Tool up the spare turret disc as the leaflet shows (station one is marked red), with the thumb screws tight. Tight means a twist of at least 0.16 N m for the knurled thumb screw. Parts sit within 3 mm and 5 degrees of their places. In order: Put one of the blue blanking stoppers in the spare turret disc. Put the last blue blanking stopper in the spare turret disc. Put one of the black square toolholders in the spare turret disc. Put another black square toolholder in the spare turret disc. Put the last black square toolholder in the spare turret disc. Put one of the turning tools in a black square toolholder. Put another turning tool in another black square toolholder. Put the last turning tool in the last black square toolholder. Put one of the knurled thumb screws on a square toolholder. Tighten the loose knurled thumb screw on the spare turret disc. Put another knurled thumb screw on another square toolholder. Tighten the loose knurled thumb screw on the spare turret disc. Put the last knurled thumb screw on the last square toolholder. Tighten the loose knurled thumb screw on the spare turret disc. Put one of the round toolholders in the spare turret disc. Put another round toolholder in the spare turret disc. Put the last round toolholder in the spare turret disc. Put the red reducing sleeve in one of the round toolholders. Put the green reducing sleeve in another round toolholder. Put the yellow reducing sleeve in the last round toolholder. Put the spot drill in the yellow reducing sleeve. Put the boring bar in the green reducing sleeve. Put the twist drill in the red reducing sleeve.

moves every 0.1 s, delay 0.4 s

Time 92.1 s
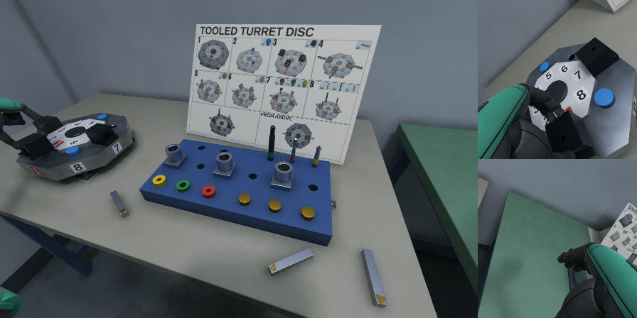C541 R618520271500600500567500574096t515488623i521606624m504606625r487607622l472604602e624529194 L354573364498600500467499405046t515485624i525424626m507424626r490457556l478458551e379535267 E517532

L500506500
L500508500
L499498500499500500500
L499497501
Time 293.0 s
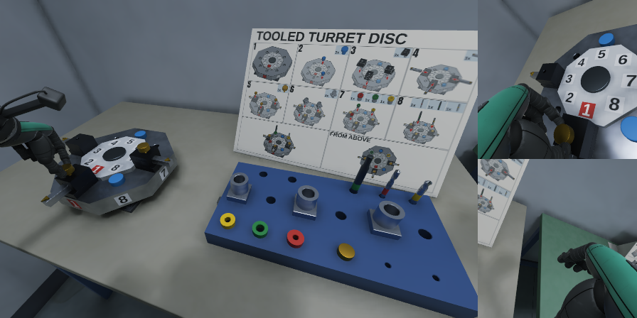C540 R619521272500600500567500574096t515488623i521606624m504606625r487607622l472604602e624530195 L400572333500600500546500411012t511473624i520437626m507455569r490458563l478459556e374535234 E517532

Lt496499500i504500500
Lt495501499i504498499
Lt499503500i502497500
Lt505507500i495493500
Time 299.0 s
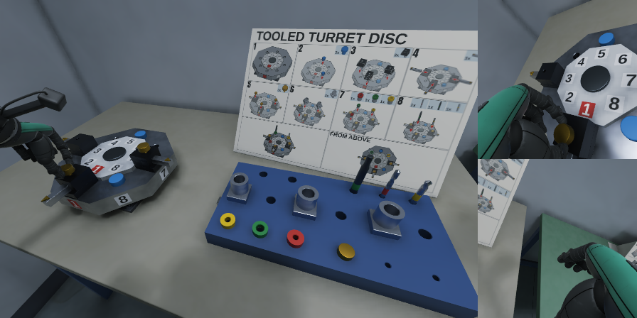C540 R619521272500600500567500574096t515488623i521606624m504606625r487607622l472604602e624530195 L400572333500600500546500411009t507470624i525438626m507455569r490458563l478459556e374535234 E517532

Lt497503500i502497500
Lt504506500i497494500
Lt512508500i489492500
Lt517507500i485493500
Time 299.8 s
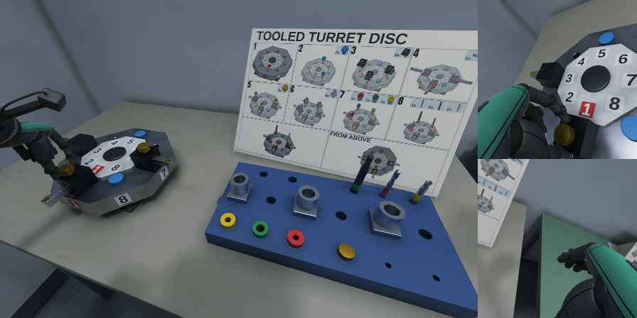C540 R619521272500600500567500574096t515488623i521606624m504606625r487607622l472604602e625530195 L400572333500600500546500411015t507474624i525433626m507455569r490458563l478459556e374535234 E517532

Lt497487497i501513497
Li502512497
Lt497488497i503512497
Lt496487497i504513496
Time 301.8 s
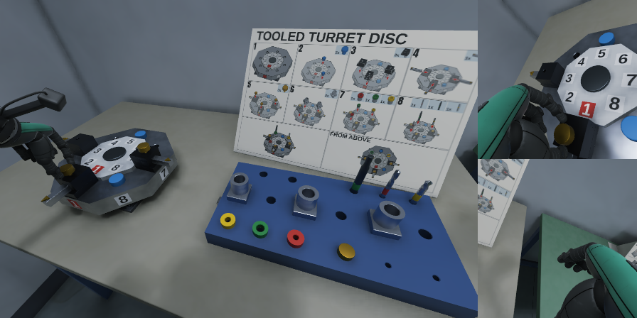C540 R619521272500600500567500574096t515488623i521606624m504606625r487607622l472604602e624530195 L400572333500600500546500411018t512476624i520431626m507455569r490458563l478459556e374535234 E517532

hold
Li502512497
Lt498488497
Li502512497
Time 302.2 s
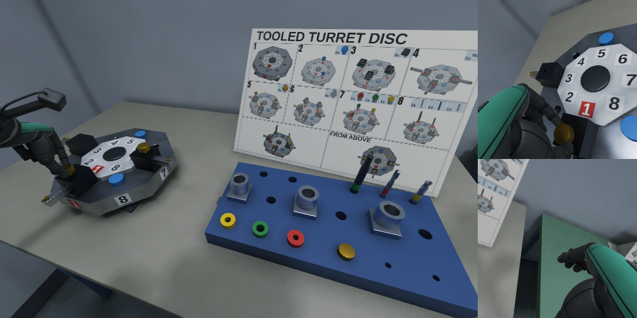C540 R619521272500600500567500574096t515488623i521606624m504606625r487607622l472604602e625530195 L400572333500600500546500411013t517473624i515436625m507456569r490458563l478459556e374535234 E517532

Lt497487497i503512497
hold
Li503512496
hold
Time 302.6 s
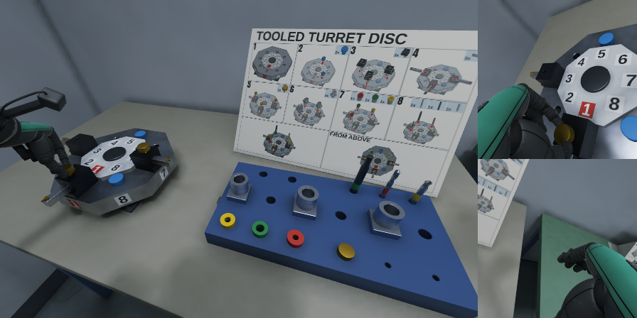C540 R619521272500600500567500574096t515488623i521606624m504606625r487607622l472604602e624530195 L400572333500600500546500411012t516473624i516436626m507456569r490458563l478459556e374535234 E517532

Lt499499500i501500500
Lt499502500i501497500
Lt499504500i501496500
Li500497499
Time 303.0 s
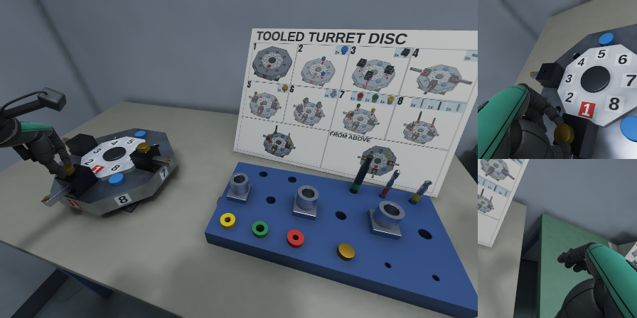C540 R619521272500600500567500574096t515488623i521606624m504606625r487607622l472604602e624530195 L400572333500600500546500411012t513473624i519436626m507455569r490458563l478459556e374535234 E517532

Lt502502500i497498500
L500500500t504501500i495499500
Lt506500499i495499500
Lt504498500i497502500
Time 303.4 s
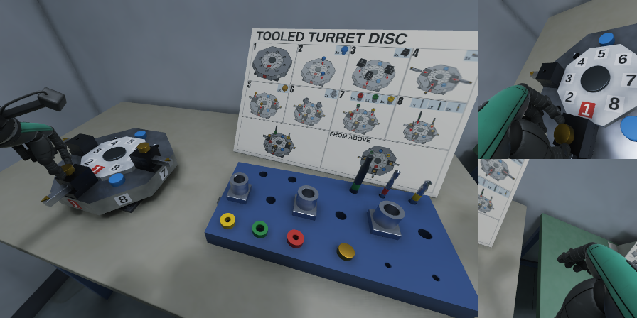C540 R619521272500600500567500574096t515488623i521606624m504606625r487607622l472604602e624530195 L400572333500600500546500411017t512476624i520433626m507455569r490458563l478459556e374535234 E517532

Lt503493499i500507499
Lt501488498i502512498
Lt500486497i502514497
Lt498488497
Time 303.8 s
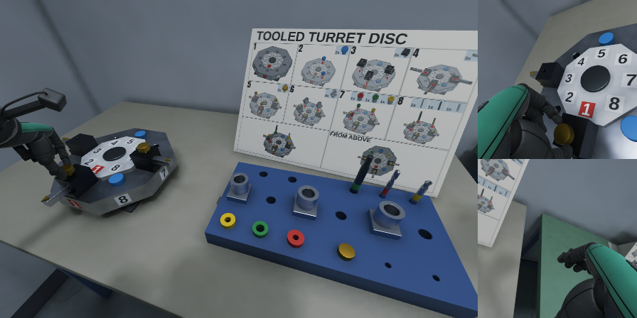C540 R619521272500600500567500574096t515488623i521606624m504606625r487607622l472604602e625530195 L400573333500600500546500411018t516477624i515431626m507455569r490458563l478459556e374535234 E517532

hold
Lt498488497
Lt498488497
Li502512497
Lt498488497
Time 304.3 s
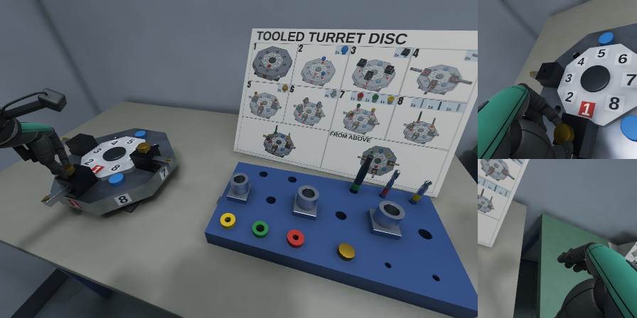C540 R619521272500600500567500574096t515488623i521606624m504606625r487607622l472604602e624530195 L400573333500600500546500411012t517473624i515436626m507456569r490458563l478459556e374535234 E517532

hold
Li502512497
hold
Lt500501500i501499500
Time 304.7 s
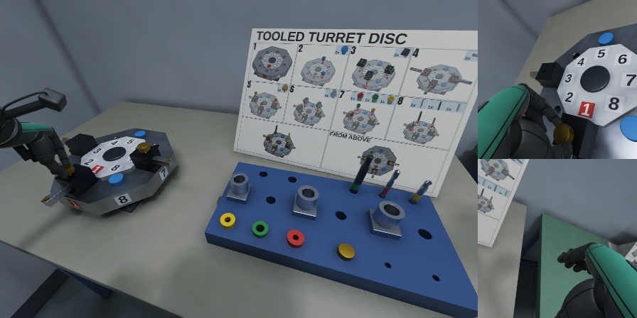C540 R619521272500600500567500574096t515488623i521606624m504606625r487607622l472604602e624530195 L400572333500600500546500411012t516473624i516436626m507456569r490458563l478459556e374535234 E517532

Lt500504500i500495500
hold
Lt500502500
Lt502501500i499499500
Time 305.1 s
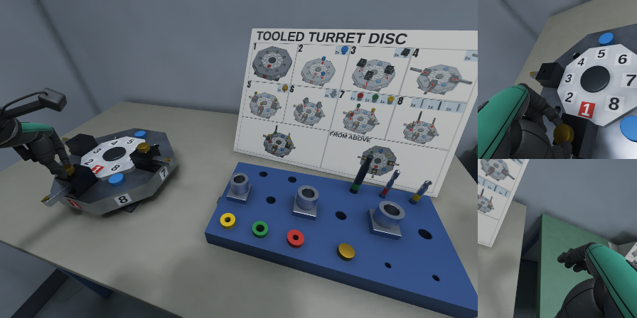C540 R619521272500600500567500574096t515488623i521606624m504606625r487607622l472604602e624530195 L400572333500600500546500411013t515473624i516436626m507456569r490458563l478459556e374535234 E517532

Li498500500
Lt502499500i499501500
Lt501496499i500504499
Lt500490498i501510498
Lt500486497i502514497
Lt498487498i502513498
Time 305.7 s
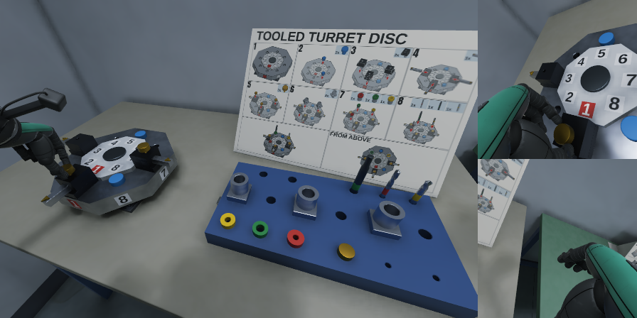C540 R619521272500600500567500574096t515488623i521606624m504606625r487607622l472604602e624530195 L400573333500600500546500411019t517477624i515431626m507455569r490458563l478459556e374535234 E517532

Lt498488498
Li502512497
Lt498488497
hold
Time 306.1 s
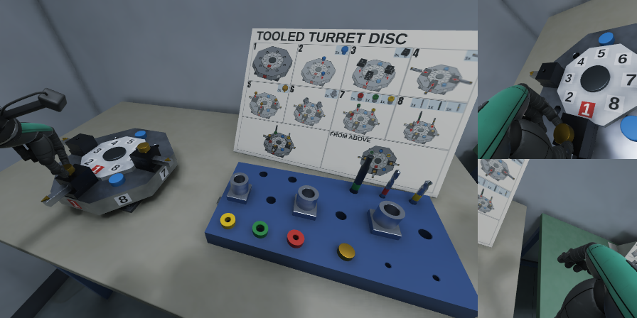C540 R619521272500600500567500574096t515488623i521606624m504606625r487607622l472604602e624530195 L400573333500600500546500411013t517473624i515436626m507456569r490458563l478459556e374535234 E517532

hold
hold
hold
hold
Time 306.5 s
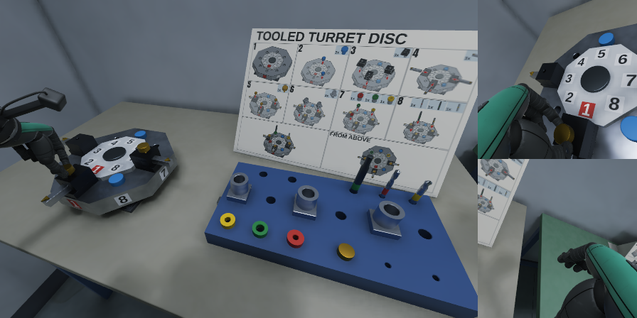C540 R619521272500600500567500574096t515488623i521606624m504606625r487607622l472604602e624530195 L400572333500600500546500411012t516473624i516436626m507455569r490458563l478459556e374535234 E517532

Lt501488497i501511497
Lt501495498i500504498
Lt501502499i500497499
Lt501504500i500495500
Lt500503500
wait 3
Lm500500501
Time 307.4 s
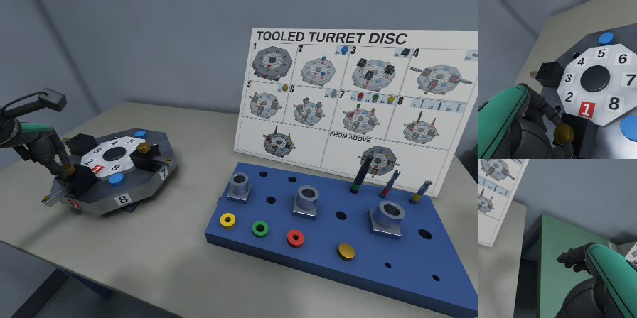C540 R619521272500600500567500574096t515488623i521606624m504606625r487607622l472604602e625530195 L400573333500600500546500411017t517476624i516432625m507455569r490458563l478459556e374535234 E517532

Lt498500501m500501504r500500502l500501502
Ll500502503
L500499500m500501504
L500493500r500501501
L500486500l501500501
L500487500r500501501
hold
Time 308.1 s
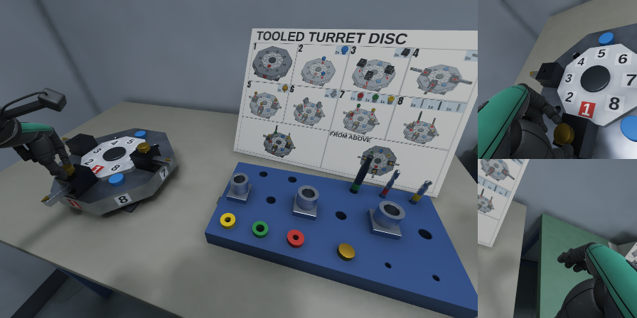C540 R619521272500600500567500574096t515488623i521606624m504606625r487607622l472604602e625530195 L400573333500600500546500411018t515477625i516431626m507457572r490458564l478461558e374535234 E517532

hold
hold
Li500498500
Lt500507501i500490501m499499508
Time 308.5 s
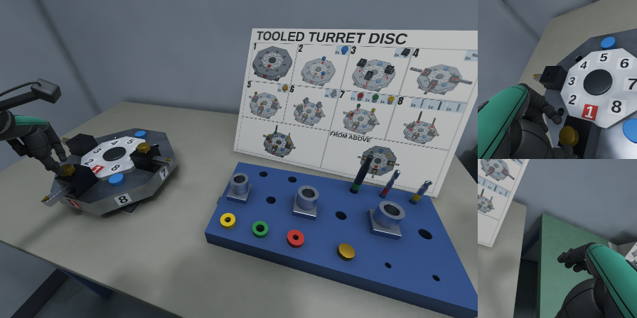C540 R619521272500600500567500574096t515488623i521606624m504606625r487607622l472604602e624530195 L400568333500600500546500411018t515477625i516431626m507457574r490459566l479461559e374535235 E517532

Lt500519502i501482502m498488533
Lt500528500i505473500m497462547
Lt500527497i506478498m499443539
Lt500518496i506484497m502448518
Li504491498m502476503
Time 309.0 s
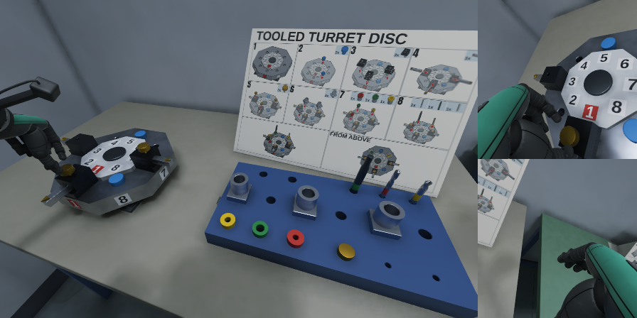C540 R619521272500600500567500574096t515488623i521606624m504606625r487607622l472604602e625530195 L400568333500600500546500411031t515484626i516421627m506456586r490460566l479461560e374535235 E517532

Lm502489500
hold
hold
hold
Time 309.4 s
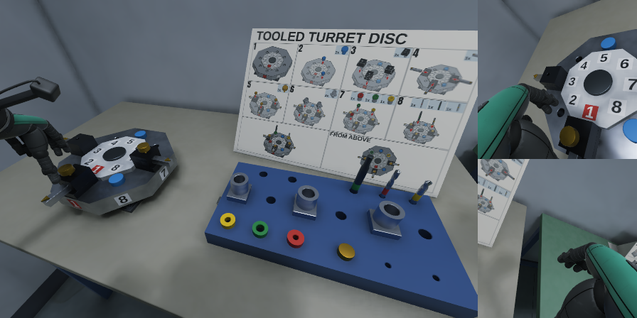C540 R619521272500600500567500574096t515488623i521606624m504606625r487607622l472604602e625530195 L400569333500600500546500411096t515511623i523396625m506398625r490460566l479461560e374535235 E517532

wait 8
Lt500494502i500502501m500502500
Lt500487502i500507501m500507500
L500501500t500483501i500512500m500512499
Li500511500m500511500
Lt500491500i500510500m500512500
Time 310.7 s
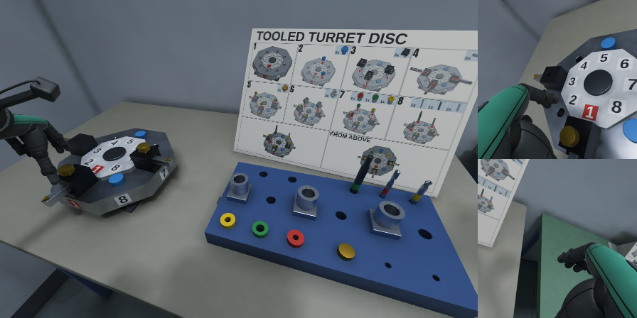C540 R619521272500600500567500574096t515488623i521606624m504606625r487607622l472604602e625530195 L400569333500600500546500411096t515511623i523396625m507394626r490460566l479461560e374535235 E517532

Lt500490500i500511500m500512500
Lt500486500i500511500m500512500
Lt500488500i500510500m500512500
Lt500491500i500511500m500512500
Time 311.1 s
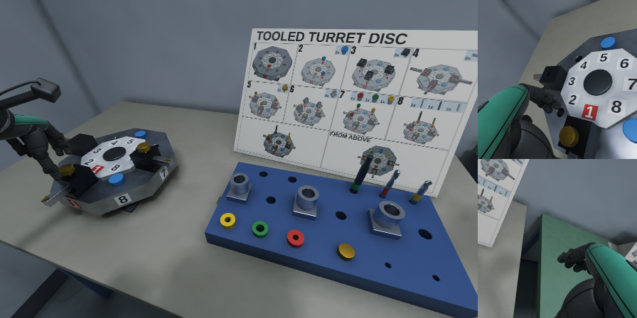C540 R619521272500600500567500574096t515488623i521606624m504606625r487607622l472604602e625530195 L400569333500600500546500411071t515494624i523410626m506408625r490460566l479461560e374535235 E517532

Lt501497499i500503499m500503499
Lt500502500i500502500m500501500
Lt500501500i500501500m500501500
Lt501488498i500508499m500508499r500500499l500500499
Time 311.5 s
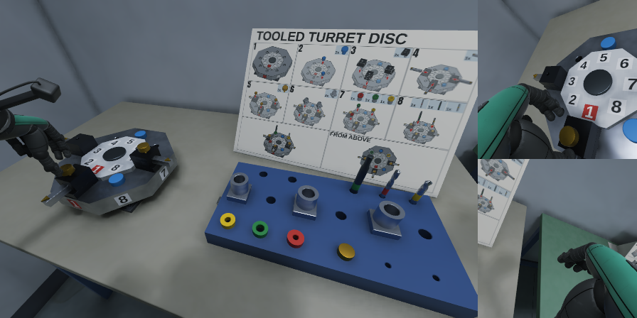C540 R619521272500600500567500574096t515488623i521606624m504606625r487607622l472604602e625530195 L400569333500600500546500411042t515480625i523424626m506423625r490460566l479461560e374535235 E517532

Lt500499500i500501500m500501500r500500501l500501500
Lt500498500i500502500m500501500r500500501l500500501
Lt499504501i500499501m500500501r500500501l500500501
hold
L500500500t500501500
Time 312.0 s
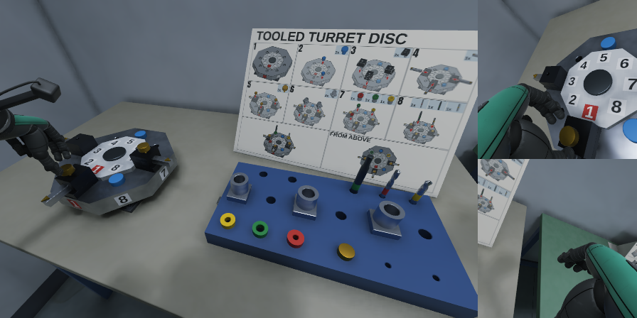C540 R619521272500600500567500574096t515488623i521606624m504606625r487607622l472604602e625530195 L400569333500600500546500411031t515475624i523430625m506429625r490460565l479461559e374535235 E517532

L501502500
L501504500
L501505499
L500505499
L500505500499499500500
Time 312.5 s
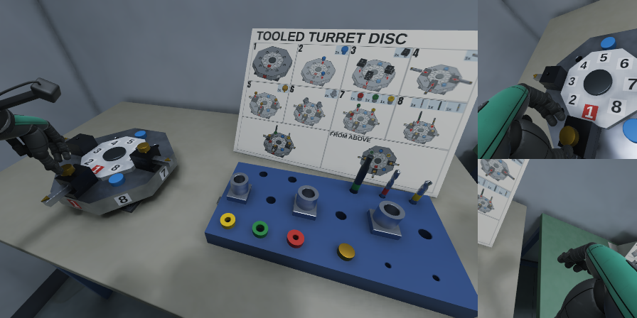C540 R619521272500600500567500574096t515488623i521606624m504606625r487607622l472604602e625530195 L400569333500600500546500411034t515478624i523429626m506429625r490460566l479461560e374535235 E517532

L501505500
L501505500
L501504500
hold
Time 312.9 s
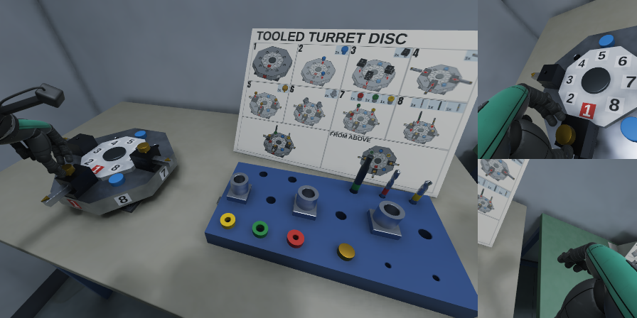C540 R619521272500600500567500574096t515488623i521606624m504606625r487607622l472604602e625530195 L400571333500600500546500411034t515478624i523429626m506429625r490460566l479461560e374534235 E517532

L500500500
hold
hold
Lt500496500i500506500m500505500
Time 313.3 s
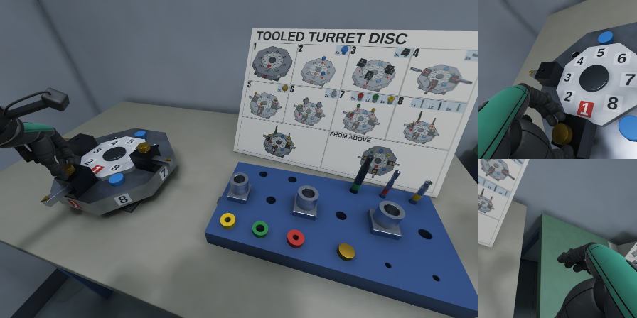C540 R619521272500600500567500574096t515488623i521606624m504606625r487607622l472604602e625530195 L400573333500600499546499411034t515478624i523429626m506429625r490460566l479461560e374534235 E517532

Li500507500
Lt500496500i500507499m500506499
Lt500496500i500507499m500506499
Lt500496500i500502500m500505500
Lt500497499i500502499m500501499l500500499
Lt501484495i499508497m499506497r500500498l500500498
Lt503471490i498515495m499512494r500500497l501500497
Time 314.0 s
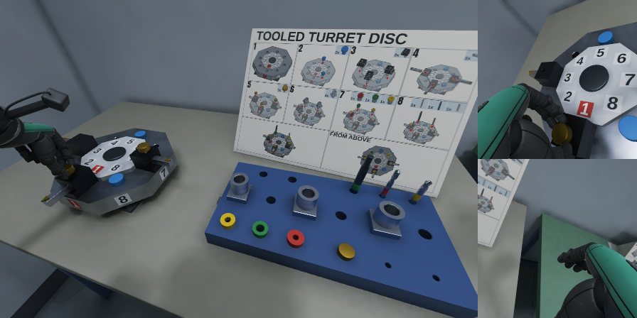C540 R619521272500600500567500574096t515488623i521606624m504606625r487607622l472604602e625530195 L400573333500600499546500411023t515474625i524436626m507436625r490460566l479461560e374534235 E517532

L500499500500504500500t504467487i497518494m499516493r500500497
L500499500500514499500r500500497l501499497
L500499500500523499500t504467486i497519493m500516493r500500497
L500499500501528500500r500500497l501499498e502506486
L500499500501528500500r500500497l500500498
L501499500500528499500
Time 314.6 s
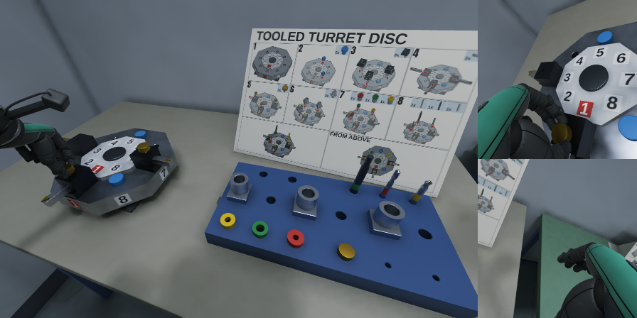C540 R619521272500600500567500574096t515488623i521606624m504606625r487607622l472604602e625530195 L400573333500600499543499410019t515471624i524437625m506437624r490460563l479461557e374534234 E517532

L501499500500528499500t499467486r500499497l500500498
L502500500500529500500
L502499500500529500500e499507506
L502499499500529500500t495467486m499513494r500499498l500499499
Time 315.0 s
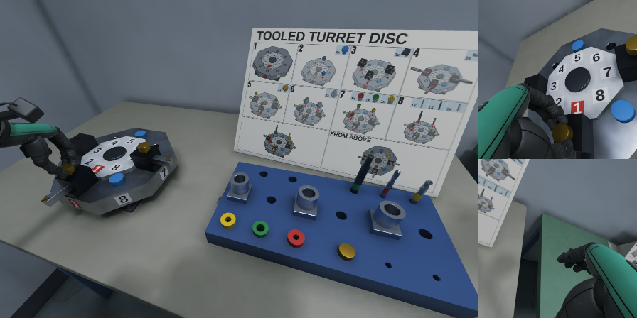C540 R619521271500600500567500574096t515488623i521606624m504606625r487607622l472604602e625530195 L400573333500600500507500400019t519471624i525437625m507438624r490460560l479460554e375536229 E517532

L501499500500499500500
hold
Lt494467485r499499499l500499499
hold
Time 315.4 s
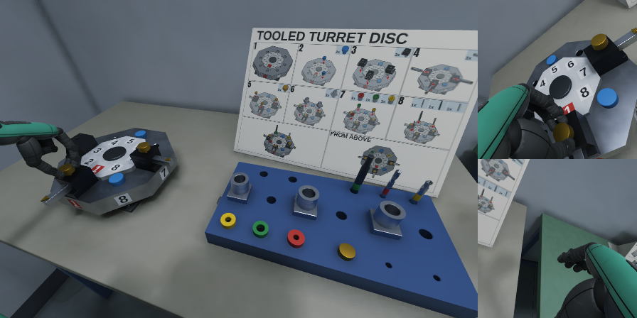C540 R619521271500600500567500574096t515488623i521606624m504606625r487607622l472604602e625530195 L400573333500600499469499405018t522471624i525437626m506439624r490459558l479460553e375538231 E517532

hold
Lt498471489i497516494m500512495
Lt497486496i498507498m500505498
Lt500501500i500499500m500499500
